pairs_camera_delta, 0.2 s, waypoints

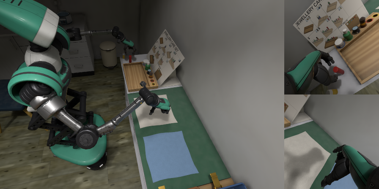R 106 97 884, -4 65 76, 94 -22 24, 72, tips 15 -12 123, 15 105 124, 6 44 75, -10 40 66, -22 39 60. L -108 -358 1307, -4 65 76, -99 8 -12, 38, tips 15 -20 124, 24 -73 125, 6 -73 125, -10 -41 66, -21 -39 60. Base. Camera 863, 5 -65 -76

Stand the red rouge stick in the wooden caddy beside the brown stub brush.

R: position x=+0 y=+0 z=+0 grip=-1 thumb thumb_x=+0 thumb_y=+0 thumb_z=+0 index index_x=+0 index_y=+0 index_z=+1 middle middle_x=+0 middle_y=+0 middle_z=+0 ring ring_x=+0 ring_y=+0 ring_z=+0 little little_x=+0 little_y=+0 little_z=+0 | L: position x=-1 y=+1 z=+2 rotation rx=+0.2 ry=-0.2 rz=+0.0 grip=-1 thumb thumb_x=+0 thumb_y=-1 thumb_z=+0 middle middle_x=+0 middle_y=+0 middle_z=+0 ring ring_x=+0 ring_y=+0 ring_z=+0 little little_x=+0 little_y=+0 little_z=+0 | base forward=+0 left=+0 turn_left=+0.0
